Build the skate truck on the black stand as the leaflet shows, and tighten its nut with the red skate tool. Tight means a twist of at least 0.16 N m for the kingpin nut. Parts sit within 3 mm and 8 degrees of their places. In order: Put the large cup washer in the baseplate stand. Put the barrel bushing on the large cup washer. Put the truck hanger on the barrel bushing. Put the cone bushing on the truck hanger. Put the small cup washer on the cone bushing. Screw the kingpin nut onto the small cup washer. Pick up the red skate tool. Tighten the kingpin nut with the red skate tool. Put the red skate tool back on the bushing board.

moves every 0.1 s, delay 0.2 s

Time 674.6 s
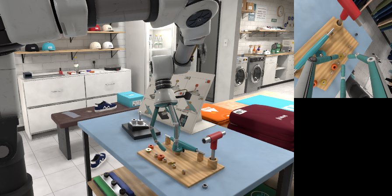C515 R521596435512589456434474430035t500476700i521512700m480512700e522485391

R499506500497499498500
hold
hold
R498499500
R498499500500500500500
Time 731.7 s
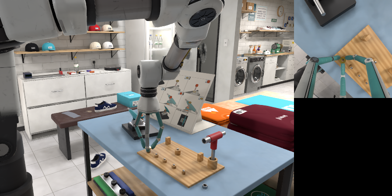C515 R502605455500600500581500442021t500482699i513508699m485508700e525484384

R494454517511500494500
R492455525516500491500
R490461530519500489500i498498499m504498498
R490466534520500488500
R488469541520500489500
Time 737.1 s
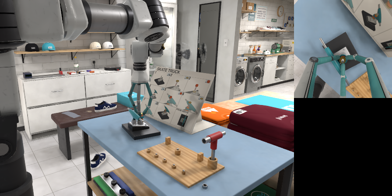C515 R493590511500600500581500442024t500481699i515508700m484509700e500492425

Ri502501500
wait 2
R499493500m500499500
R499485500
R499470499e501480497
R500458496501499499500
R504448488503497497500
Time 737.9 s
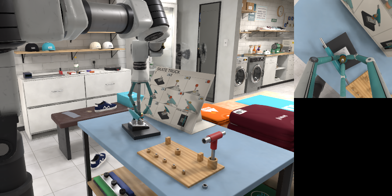C515 R493588511500600500581500442026t500481699i517510700m483510700e501491425

R507444477505495495500
R512443467508493493500
R515445459509491491500
R516446454510490490500
R516447453511490490500
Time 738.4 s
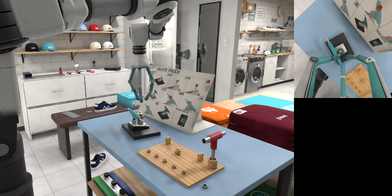C515 R495569506505600506584499446026t500481699i517510700m483509700e506475416

R516448452511490490500
R517449452511490490500
R518451451510489490500e511469427
R519455449508489489500
R521464446505488489500
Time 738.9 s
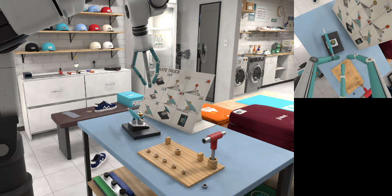C515 R504548488517596523590495457026t500481699i517510700m483509700e516457388

R523475442501488490500
R525488440497487491500
R527498438494487491500e503507435
R527507438492487492500e501511439
R526512439491488493500e499513443
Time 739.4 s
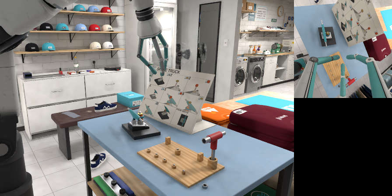C515 R514534467525591534595484472026t500481699i517510700m483509700e519451358

R525521442490488496500e500520448
R524530446489489498500e501525454
R522541452489489501500e502529462
R520549457490490504500e503531469
R518553462490491506500
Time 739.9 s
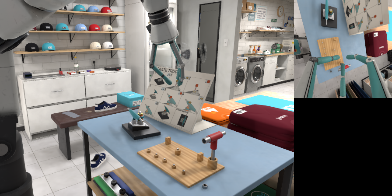C515 R526540442528592529596474492026t500481699i517510700m483509700e520456336

R518556465490492507500
R517557466490492507500
R517558466491492507500
R516558466491492507500
R516558466491492507500
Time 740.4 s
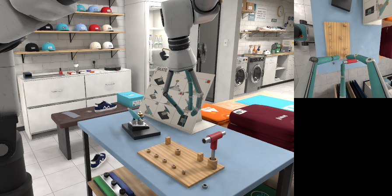C515 R534562425517597518598481508026t500481699i517510700m483509700e522469327

R516558466491492507500e504535495
R516558467491492507500
R515555470492493507500
R513551474493494506500
R508541483495495503500
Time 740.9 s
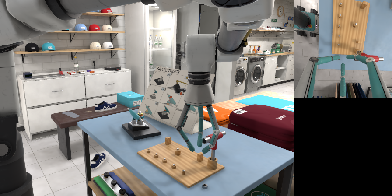C515 R540586411505600507598493521026t500481699i517510700m483509700e523482324

R504529491
R500516496499499500500
R499507499
hold
hold
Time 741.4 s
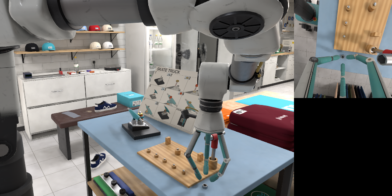C515 R544602403500600500596500527026t500481699i517510700m483509700e525489326

hold
hold
hold
hold
hold
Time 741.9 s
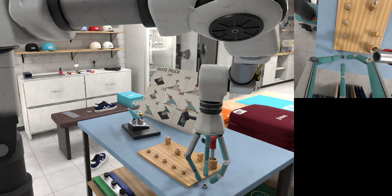C515 R544603403500600500596500527026t500481699i517510700m483509700e525490326

R498501500500502500500
R498505500500505500500
R498510500500507500500
R498514501500508500500
R499514501
R499513501
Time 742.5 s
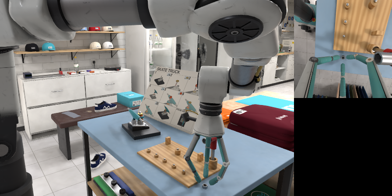C515 R544605403500600500597500523026t500481699i517510700m483509700e525490326

R498508500
hold
hold
hold
Rt500502501i497499500m503499500
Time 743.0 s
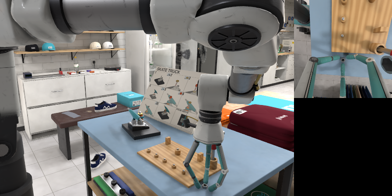C515 R544610403500600500598500518026t500481699i517510700m483509700e525493328

Rt500504501i496497500m505498500
Rt500504500i496497500m505498500
Rt500506500i496497500m505497500
Rt500505498i495497498m505497498
Rt500513496i485492494m515491494
Rt500502499i498499499m502499499
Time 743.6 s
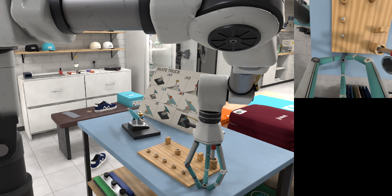C515 R543610403500600501598500518016t500485700i512507700m488507700e525493328

R499495500t500505499i494497498m507496498
R499492500t500510497i487492495m514492495
R499489501t500515495i481489492m520489492
R498489501t500514495i482490493m518490492
R498491501t500512496i484491494m516491493
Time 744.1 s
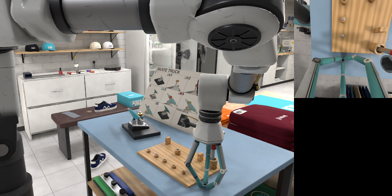C515 R544609403500600501598500518010t500489699i510506699m491506699e525492327

Rt500510496i486492494m514491494
R499497500t500509497i487493495m513492495
Rt500508497i488493495m512493495
Rm511493495
Ri489493496
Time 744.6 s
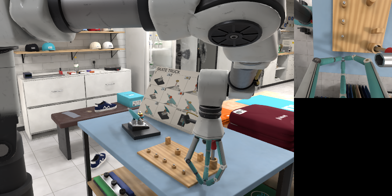C515 R543606403500600501598500518009t500489699i510506699m491505699e525491327

R498495500
R498489500t500509497i488493495m512493495e499494499
R497477504500499499500
R494463510501498497500
R487456522504494493500
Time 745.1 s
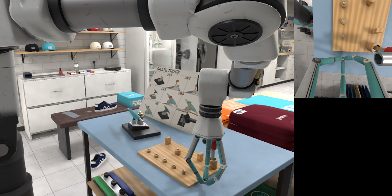C515 R543605403500600501598500518009t500489699i510505699m491505699e525491326

R479457535506490489500
R472462547508486486500
R468468556510484484500e504482522
R466471560510482483500e505480528
R466474561510482483500e506482532
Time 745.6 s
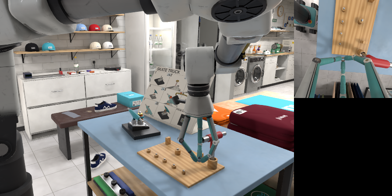C515 R539591413510599507596489527009t500489699i510505699m491505699e525483327

R466476561510482485500e505485539
R466479562508482488500
R467482564506481491500
R467485565504481493500
R468488565502481495500
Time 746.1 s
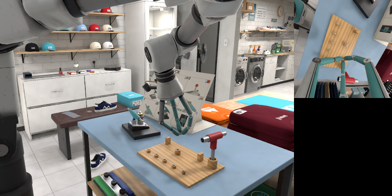C515 R527580438527593525581464546009t500489699i510505699m491505699e527476342

R468489566500481497500e498495557
R468489567498481499500
R468490568495481501500
R469492569491481504500
R470493569486480506500
